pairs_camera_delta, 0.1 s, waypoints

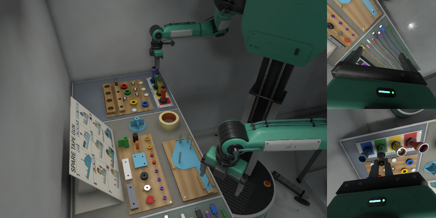R -39 -265 1462, 0 76 66, 27 63 -73, 17. L 180 232 764, 0 75 66, 82 37 -42, 110. Base. Camera 929, 1 -75 -66

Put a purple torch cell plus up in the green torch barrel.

R: position x=-1 y=+6 z=+6 rotation rx=+0.5 ry=+0.1 rz=+0.3 grip=-7 | L: position x=+0 y=-1 z=+0 rotation rx=+0.0 ry=-0.1 rz=+0.1 | base forward=+0 left=+0 turn_left=+0.0
